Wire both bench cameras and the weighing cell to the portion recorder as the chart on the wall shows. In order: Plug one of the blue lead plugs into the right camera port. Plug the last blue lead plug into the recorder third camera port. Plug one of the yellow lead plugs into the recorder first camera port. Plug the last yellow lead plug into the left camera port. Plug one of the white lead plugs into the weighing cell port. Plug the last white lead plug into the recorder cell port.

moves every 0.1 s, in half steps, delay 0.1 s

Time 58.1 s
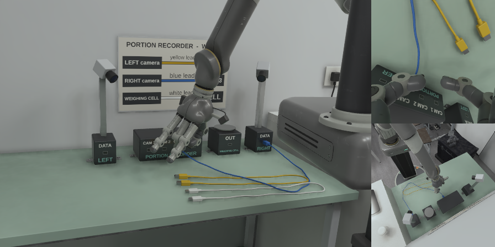C515 R506591514477597511447497416023t500476658i530619662m500522660r470623659e564442472

R507502454497446503500
R508506456497448503500e548514527
R505512461497452503500
R502516464497458503500
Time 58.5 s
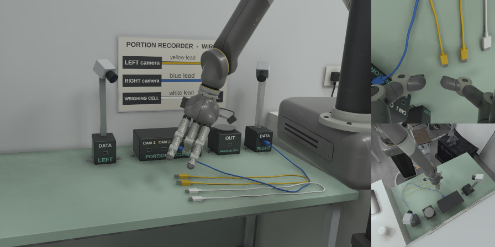C515 R508591504472596500486496401023t500476658i530619662m500522660r470623659e575443478

R503524475499470503500
R502528484499484503500
R501520491498494501500
hold
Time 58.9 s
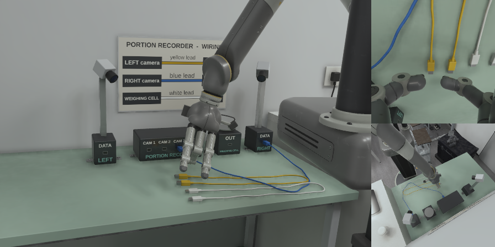C515 R508596497472596492510495401023t500476658i530619662m500522660r470623659e579448483

hold
R500498500500500500500
R500502500
R503512503
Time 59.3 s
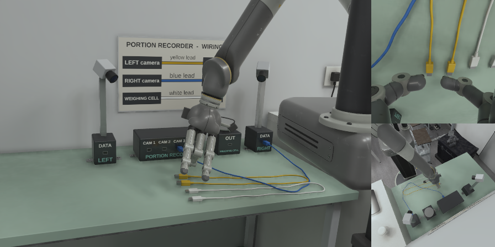C515 R508597497472596492511495401023t500476658i530619662m500522660r470623659e579449484

R509522505500498500500
R509530505
R506536504
R503534503
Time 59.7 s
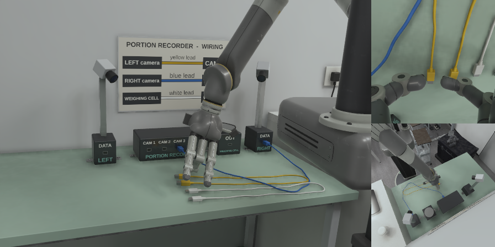C515 R510603498472596491512494401023t500476658i530619662m500522660r470623659e579452486

R502530499
R500522500
R502516499
R503508501
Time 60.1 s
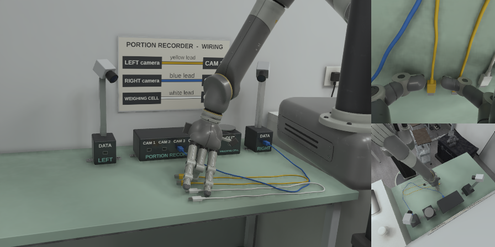C515 R510609498472596491512494401023t500476658i530619662m500522660r470623659e577457489

Ri500506495
Ri500506494
Rt500499501i500506494
R501504497t500502501i500504496m500496500
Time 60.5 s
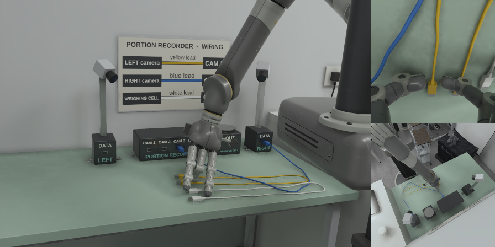C515 R510609498472596491512495401022t500477657i530622659m500522660r470623659e577458489

Rt500503501i500503497m500495500
Rm500495500
Rt500503501i500502498m500495500
Rt500503501m500495500
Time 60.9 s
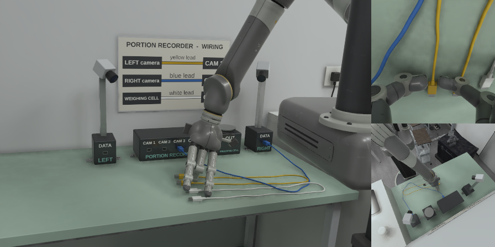C515 R510609498472596492512495401014t500480657i530622659m500517660r470623659e576457489

Rm500495500
Rt500503501m500495500
Rt500503501m500495500
Rt500503501m500495500
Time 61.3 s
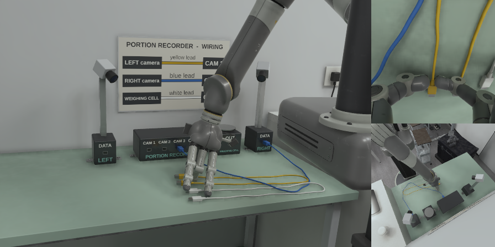C515 R510609498472596492512495401006t500483657i530622659m500512660r470623659e577457489

Rt500504501m500496500
hold
Rt500499500m500499499
Rt500502498i500501499m500493496r500500499
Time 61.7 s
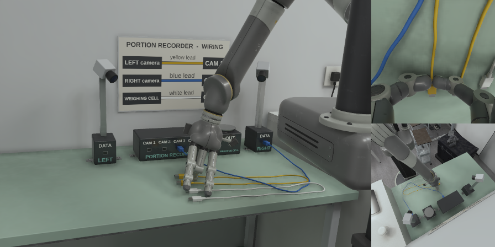C515 R510609499472596492512495401000t500486658i530622660m500509661r470623659e577457489

Rt500505497i500497502m500488494r500496503
R499502498t500508496i500493505m500486492r500493506
R500496500i500491507r500493505
R500488500501498502500i500491507m500487492r500495504
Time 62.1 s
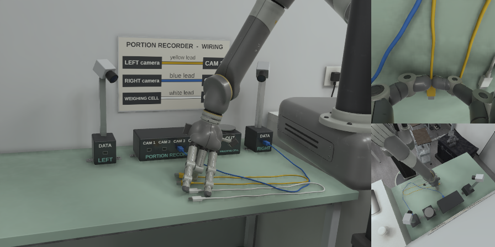C515 R510609498472596491512494401000t500485657i530618662m500507660r470615665e577457489

R499478503t500508496i500492506r500495503
R501470502503500501500r500494504
R500466500t500507497i500499501m500488493
R499468498t500504498m500492496r500494504
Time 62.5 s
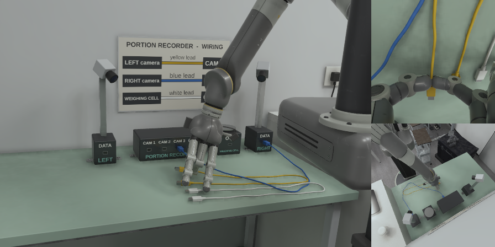C515 R510604498472596491512495401000t500485657i530607671m500507660r470608670e579454488

R500480500i500501499m500493496
Rt500504498
Rm500493496r500499500
Ri500497502r500501499
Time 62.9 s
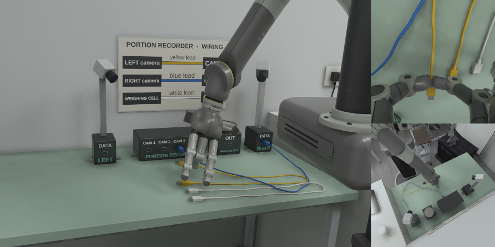C515 R510600498472596491512495401000t500485658i530607671m500507660r470603673e580451486

Ri500503498r500503498
Ri500507495r500508495
Ri500506496r500508495
Ri500507495r500508495
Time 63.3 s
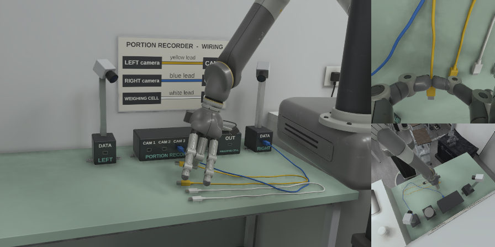C515 R510600498472596491512495401000t500485658i530611668m500507660r470608670e581451486

Ri500507495r500508494
hold
Ri500504497
Ri500503497
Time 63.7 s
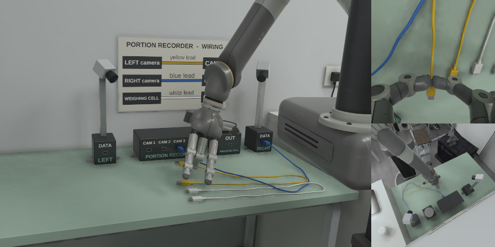C515 R510600498472596491512495401000t500485658i530618663m500507660r470613666e581451486

hold
hold
Rr500503498
Ri500503497
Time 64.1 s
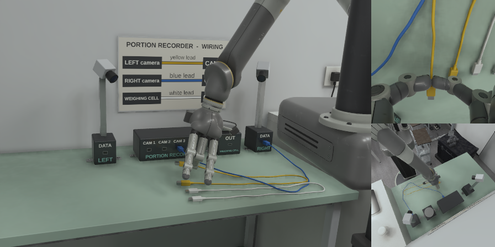C515 R510600498472596491512495401000t500485658i530616664m500507660r470613667e581451486

Ri500503497
Ri500503497r500503498
Ri500503498r500503498
hold
hold
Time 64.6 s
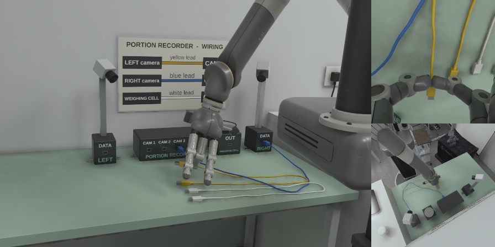C515 R510600498472596491512495401000t500485658i530613666m500507660r470616665e581451486

hold
hold
R496488500500510500500
R487478499501522497500
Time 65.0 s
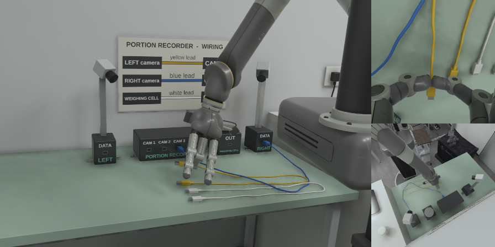C515 R510600498472596492511495401000t500485658i530617664m500507660r470617663e581451486

R475478502500534496500
R463484505500546496500
R457492507500552496500
R454496508500554494500
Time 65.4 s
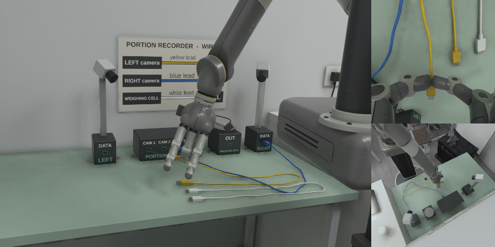C515 R504596499473596500481495402000t500485658i530617664m500507660r470618663e571445479

R453500511500556494500
R455506512500556494500e401502439
R458510518500556494500
R457510522500554494500
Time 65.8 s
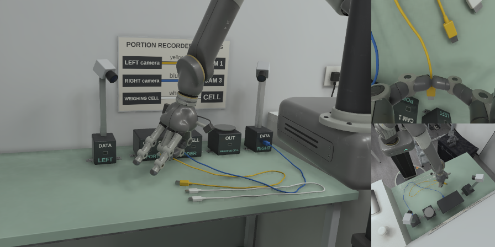C515 R493596502479597509441495420000t500485658i530617664m500507660r470618663e551444467

R461512525500554494500
R466514527498554494500
R470514528498552496500
R476514532498546496500
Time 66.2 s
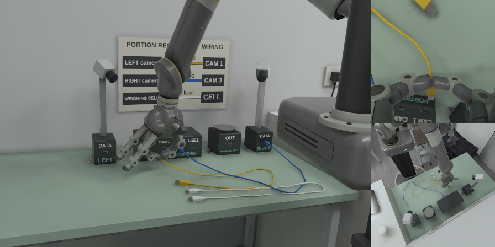C515 R485599508488598514413497452000t500485658i530617664m500507660r470618663e535450458

R480512534499528498500
R483508537500512500500
R491504525
hold
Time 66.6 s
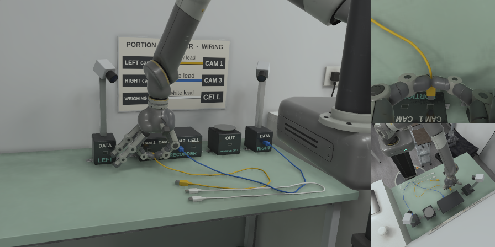C515 R481602516493599515405497469000t500485658i530617664m500507660r470618663e527458456

hold
hold
R500496506502500499500
R498492512
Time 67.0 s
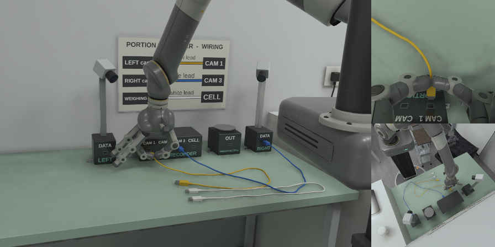C515 R480601516493599516405498469000t500485658i530617664m500507660r470618663e527458457

R495494513501500497500
R495496515
R496498512502500499500
R499500509
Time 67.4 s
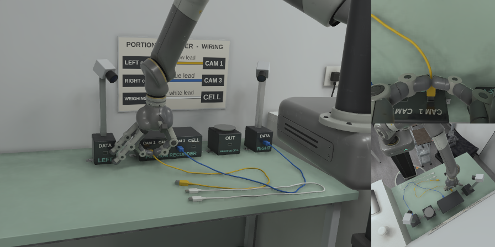C515 R479600519494598516405499469000t500485658i530617664m500507660r470618663e527459457

R497500508
R498500510
hold
hold
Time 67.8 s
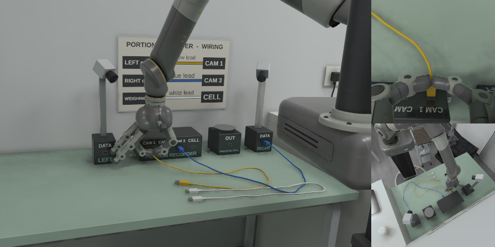C515 R479601521494598517405499469000t500485658i530617664m500507660r470618663e526460457

hold
R499498507500496500500
R496498510500492500500
R495500513500492500500
R495500513500492500500
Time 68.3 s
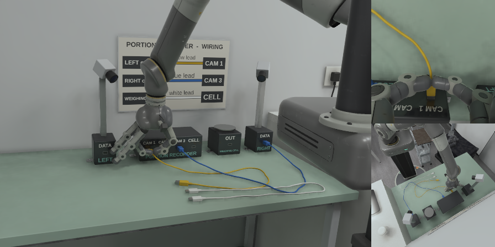C515 R479601521494598516406499466000t500485658i530617664m500507661r470618663e527460458

R494498516501492502500i500503498r500503497
R491496521501492502500
R490498524r500504496
R488498524t500504498i500503497r500507494
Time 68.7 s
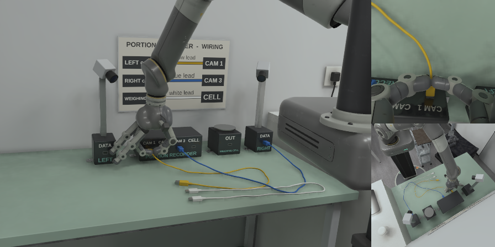C515 R479601522493599515408499462000t500485658i530618663m500507660r470619662e528461460

Ri500504497
Ri500505496
R493500514
R496498510
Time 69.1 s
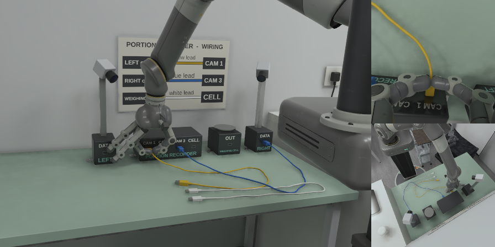C515 R478601523493599515408499461000t500485658i530623659m500507660r470626656e528462461

R497498508
R497498503
R499498503
hold
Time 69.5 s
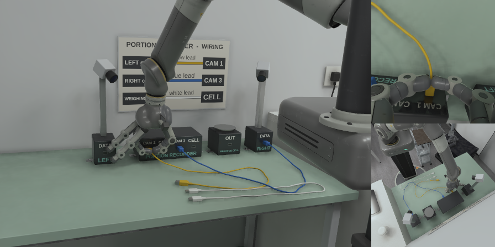C515 R478601523492598516408499461000t500485658i530623659m500507660r470626656e528461460

Ri500503497
hold
Rt500499500i500502498m500508500r500499501
Rt500490502i500502498m500518500
R499500503t500489502m500520500
R500500500t500488501m500511500
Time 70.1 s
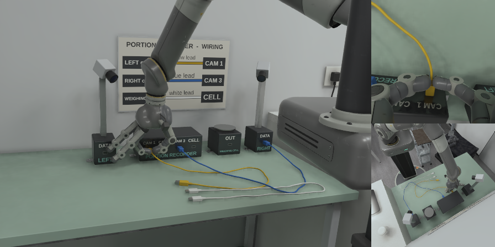C515 R478601523492598516408499461006t500483658i530623659m500513660r470626656e528461461

R503498497t500492499m500502500
R509486479500498500500t500499499m500498500
R516474465500492500500t500502499m500498500
R524472458501476502500t500503500
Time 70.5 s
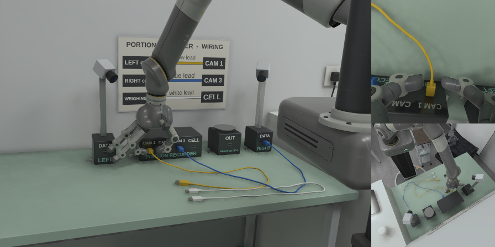C515 R479599520492598516409499459026t500473658i530623659m500523660r470625657e530456458

R530476457501460502500
R536478457501450502500
R541480453501446502500
R544484454501446502500
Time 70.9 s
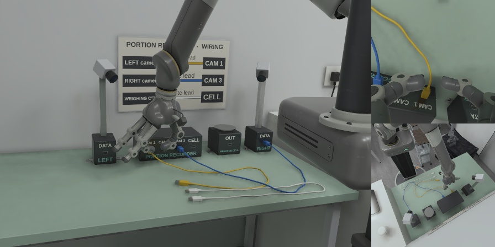C515 R485594512487598514423499436023t500476658i530623659m500522660r470625657e538448459

R545488453499446503500
R545494453499444503500
R546496455499444503500e566482529
R548500454497446503500e567490531
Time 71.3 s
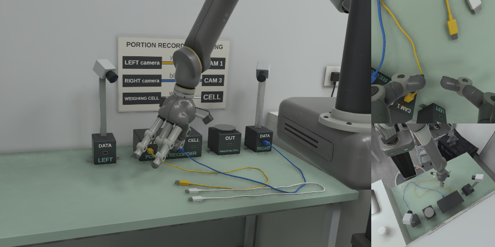C515 R495591501480598508457498410023t500476658i530623659m500522660r470625657e553441465

R547506457497448503500e567498535
R545512462497450503500
R537516465497456503500
R530526472498472501500
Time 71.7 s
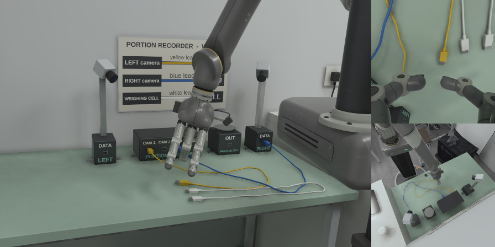C515 R506592490476597497502497400023t500476658i530623659m500522660r470625657e569440473

R520530481498486501500
R511520489498494501500
hold
hold
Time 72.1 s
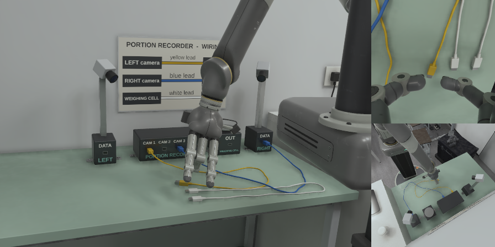C515 R510597486476597494512497401023t500476658i530623659m500522660r470625657e570443476

hold
hold
hold
hold
hold
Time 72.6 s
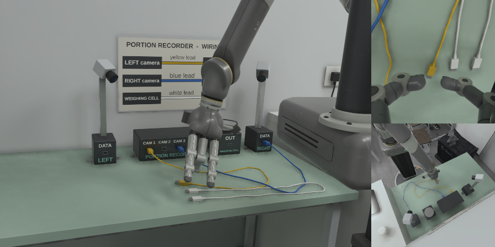C515 R510597486476597494512496401023t500476658i530623659m500522660r470625657e570443476

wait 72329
R504512498498510501500i500502498m500499500
R505524496497520503500t500502499i500499500m500495498r500497502
R502532495496524506500t500500499i500502498m500498500r500499501
R503534497496526506500t500504499i500500499m500494498r500496503
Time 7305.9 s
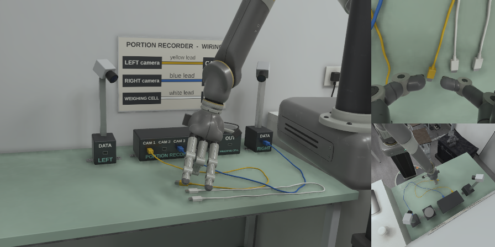C515 R511600486475597494504495400022t500476658i530622660m500521659r470624657e570444477

R502532499498520505500t500501500i500505496m500499500r500501499
R502530499499510503500t500503499i500502498m500495498r500496503
R502524499t500500501i500505496m500503502r500503497
R500518500i500505496
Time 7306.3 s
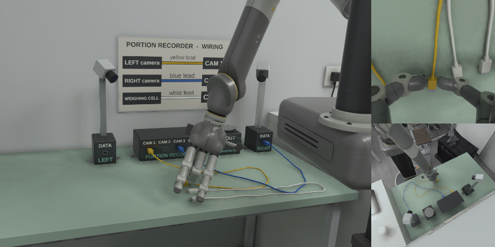C515 R511607485471596496490493401016t500478657i530620661m500517658r470622659e568450481

R500510500
hold
R499504498500500500500
Rt500498502m500502501
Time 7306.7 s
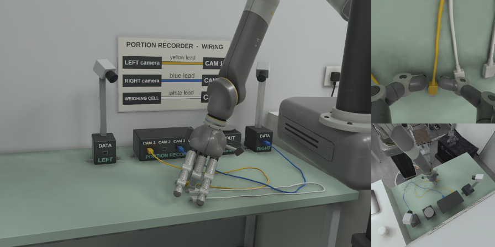C515 R511609486471596496490493401016t500479657i530624657m500519659r470625657e567451482

Rt500503502m500497501
Rt500504501m500496500
Rm500496500
Rt500504501m500495500
R501504497m500495500
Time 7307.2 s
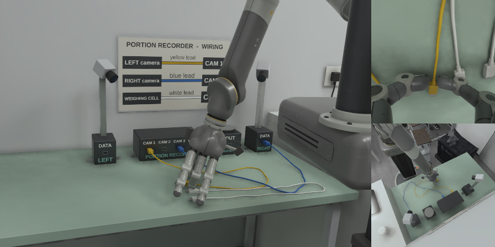C515 R511609486471596497490493401010t500482657i530625657m500515660r470625656e566451482

Rt500503501
Rt500503501m500495500
Rt500503500m500495500
Rt500504500m500495500
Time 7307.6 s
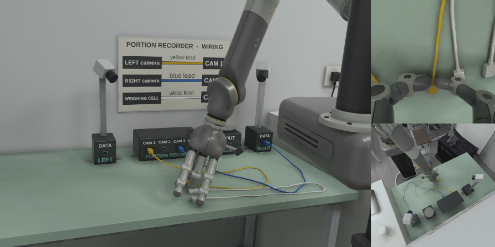C515 R511609486471596496490493401002t500486657i530625657m500511660r470625656e567451482

Rt500500499m500498499r500500501
Rt500503498i500497503m500494496r500497503
Rt500507496i500493506m500488492r500493506
Rt500508496i500493506m500486492r500493506
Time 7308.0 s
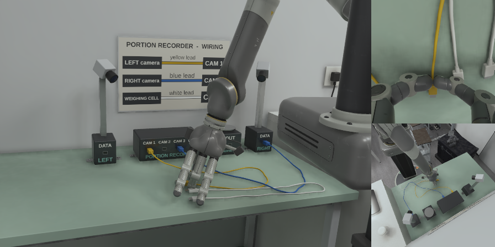C515 R511609485471596496490493401000t500487657i530624657m500510660r470625657e567451482

R500498500i500492506r500492506
R500488500i500492506r500492506
R500478500t500506497i500492506m500489494r500492506
R502470499t500504498i500492505m500493496r500492505
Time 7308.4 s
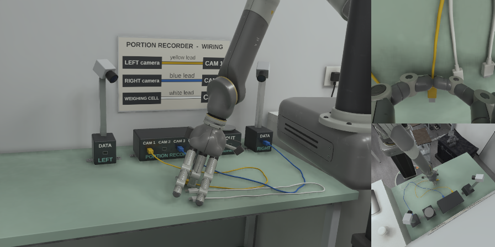C515 R511608485471596496490493401000t500488657i530615665m500509660r470615665e567450481

R502466499t500503499i500492505m500494497r500492505
R500466500i500492505r500492505
R498480501i500492505r500492505
R500494500r500492505
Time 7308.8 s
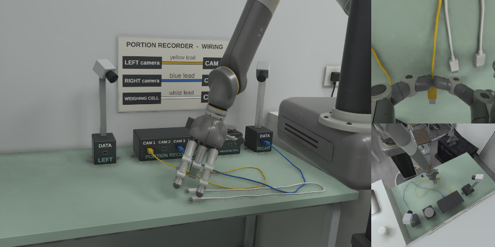C515 R511601485471596496490493401000t500488658i530606671m500509660r470606671e570445478

hold
hold
Ri500504497r500505497
Ri500508495r500509495
